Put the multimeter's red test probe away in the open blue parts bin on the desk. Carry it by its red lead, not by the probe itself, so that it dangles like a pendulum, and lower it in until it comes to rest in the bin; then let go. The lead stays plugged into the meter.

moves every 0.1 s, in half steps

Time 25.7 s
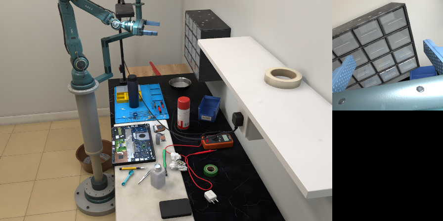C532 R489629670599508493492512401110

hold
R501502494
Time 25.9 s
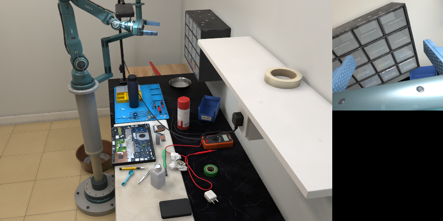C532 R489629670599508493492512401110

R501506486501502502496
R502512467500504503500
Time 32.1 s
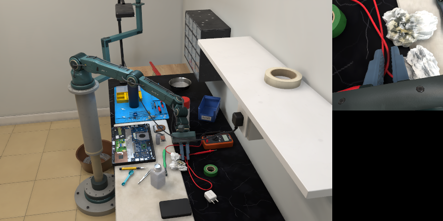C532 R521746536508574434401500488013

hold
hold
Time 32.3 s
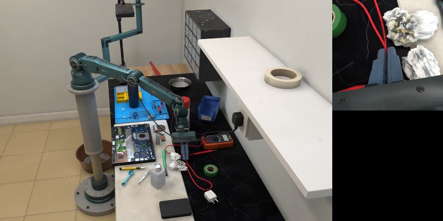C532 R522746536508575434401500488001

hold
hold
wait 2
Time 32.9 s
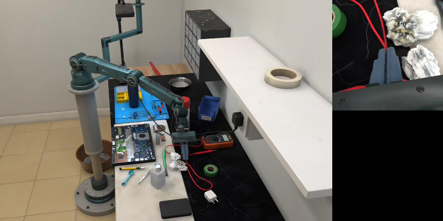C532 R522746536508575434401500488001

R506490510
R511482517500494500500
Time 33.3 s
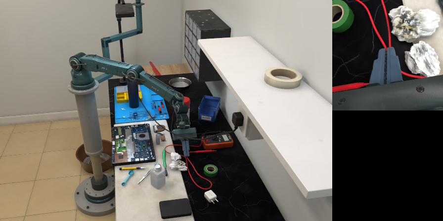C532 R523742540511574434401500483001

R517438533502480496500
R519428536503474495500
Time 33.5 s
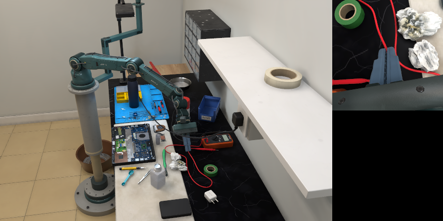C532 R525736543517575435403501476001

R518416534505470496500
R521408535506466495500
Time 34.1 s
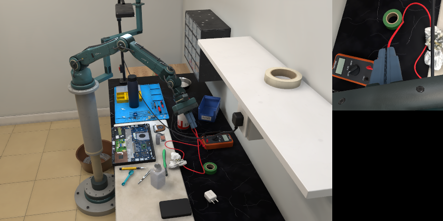C532 R533709553543576450418510444001

R540406542511462488500
R547410550512462490500
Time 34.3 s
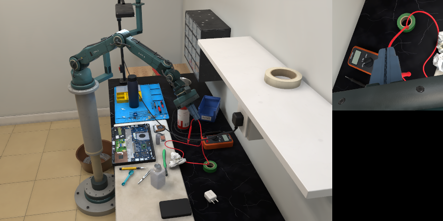C532 R537699557552575459426515435001

R549418558514464491500
R552426569515464490500
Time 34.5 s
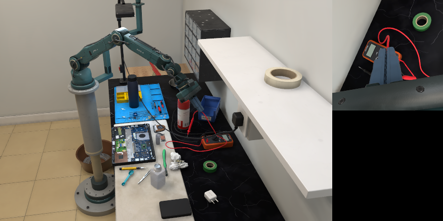C532 R542692563558576469435520427001

R554436583518466490500
R554448593519468492500
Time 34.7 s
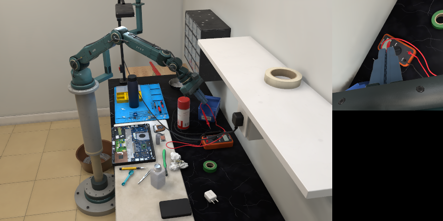C532 R547686571563575480444527422001

R553458604519470495500
R551468611520472496500
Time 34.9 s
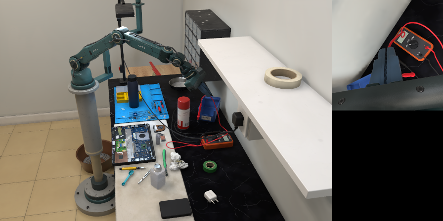C532 R552682581566575491452532418001

R549478615519476497500
R547486619520478499500
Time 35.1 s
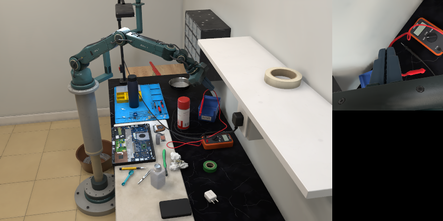C532 R557680592566575501459538417001

R543490620518480500500
R540496620517480502500
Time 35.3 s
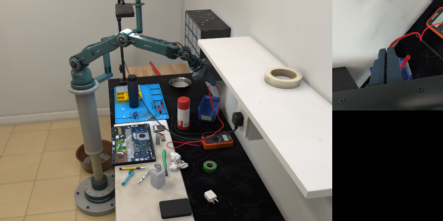C532 R561679604566575510464543417001

R536498618516482500500
R533502611514484501500
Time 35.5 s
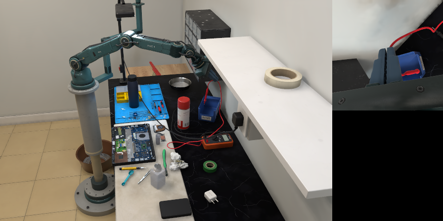C532 R564679615565574518469547417001

R527500598511488501500
R522502583510490502500
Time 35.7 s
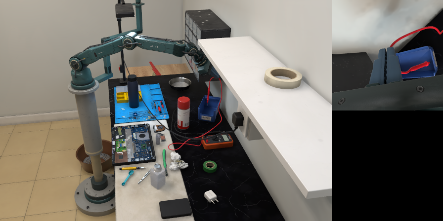C532 R566679623564574522471549417001

R517502564508492501500
R513504547507494502500
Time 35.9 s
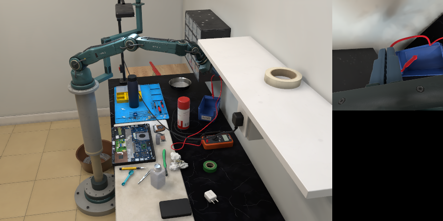C532 R568679630562574526474551418001

R509500529503496500500
R504500517
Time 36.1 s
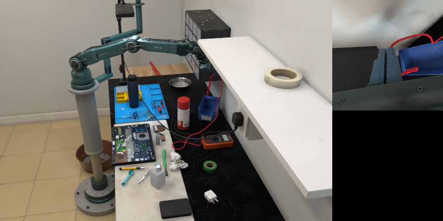C532 R569679633562574527474552418001

R501500507500498500500
hold
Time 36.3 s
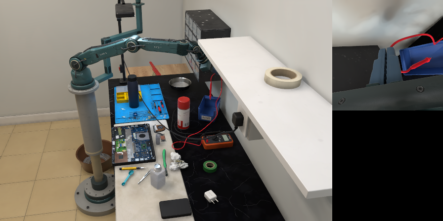C532 R569679634562574528475552418001

hold
hold
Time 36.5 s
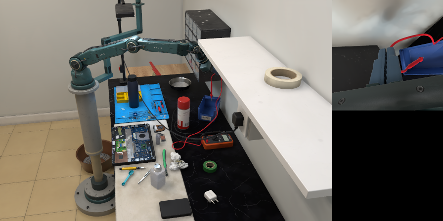C532 R569679633562574528475552418001

hold
hold
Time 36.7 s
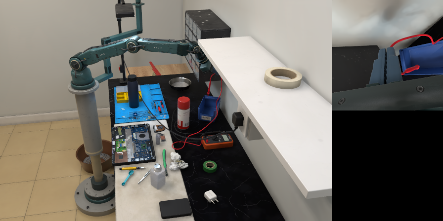C532 R569679633562574528475552418001

hold
hold
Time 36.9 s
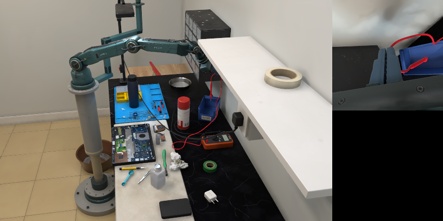C532 R569679633562574528475552418001

hold
hold
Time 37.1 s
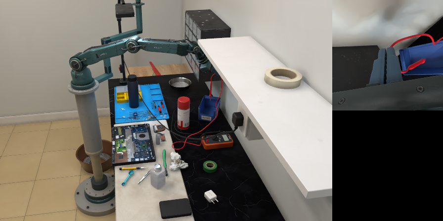C532 R569679633562574528475552418001

hold
hold
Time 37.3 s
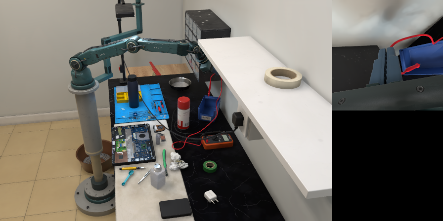C532 R569679633562574528475552418001

hold
hold
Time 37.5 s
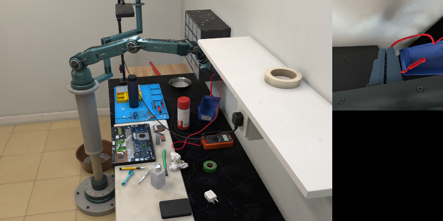C532 R569679633562574528475552418001

hold
hold
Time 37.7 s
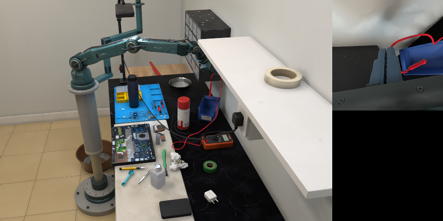C532 R569679633562574528475552418001

hold
hold
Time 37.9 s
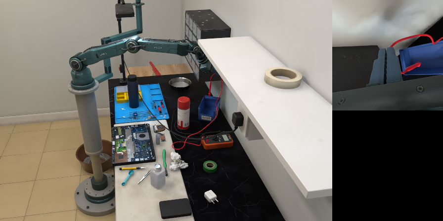C532 R569679633562574528475552418001

hold
hold
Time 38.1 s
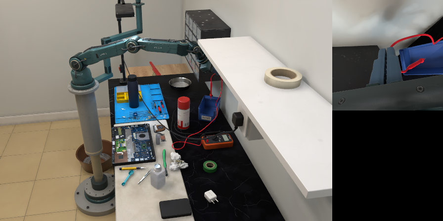C532 R569679633562574528475552418001

hold
hold
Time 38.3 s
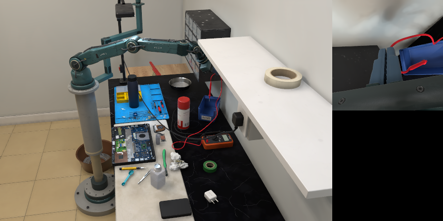C532 R569679633562574528475552418001

hold
hold
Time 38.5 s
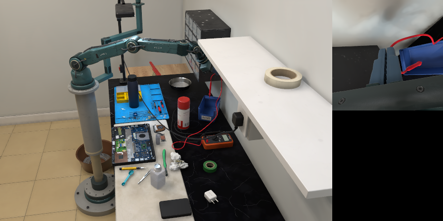C532 R569679633562574528475552418001

hold
hold
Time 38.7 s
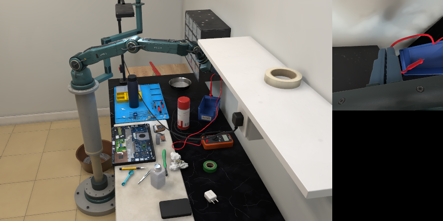C532 R569679633562574528475552418001

hold
hold
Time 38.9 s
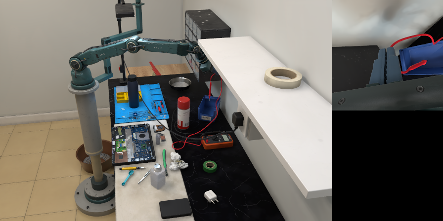C532 R569679633562574528475552418001

hold
hold
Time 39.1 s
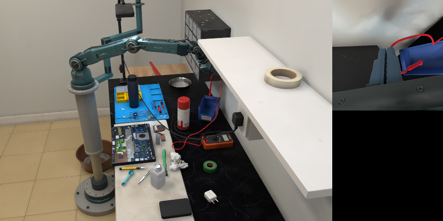C532 R569679633562574528475552418001

hold
hold
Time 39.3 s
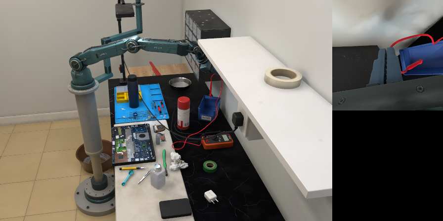C532 R569679633562574528475552418001

hold
hold
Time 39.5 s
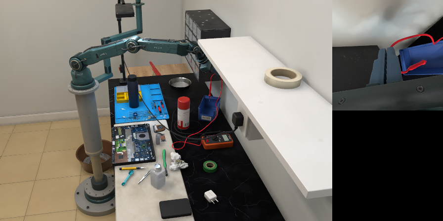C532 R569679633562574528475552418001

hold
hold
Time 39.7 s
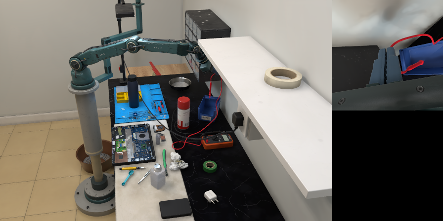C532 R569679633562574528475552418001

hold
hold
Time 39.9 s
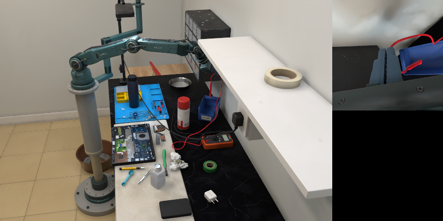C532 R569679633562574528475552418001

hold
hold
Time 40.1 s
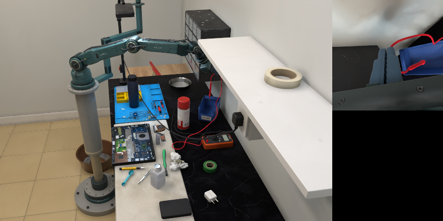C532 R569679633562574528475552418001

hold
hold
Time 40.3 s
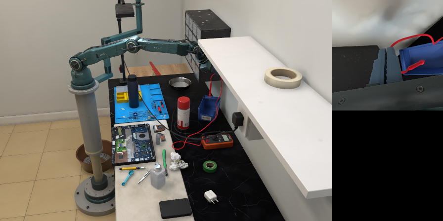C532 R569679633562574528475552418001

hold
hold
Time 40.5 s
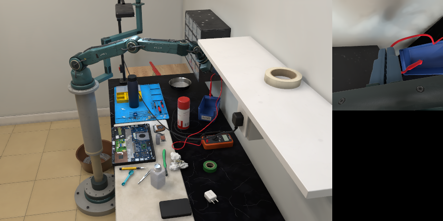C532 R569679633562574528475552418001

hold
hold
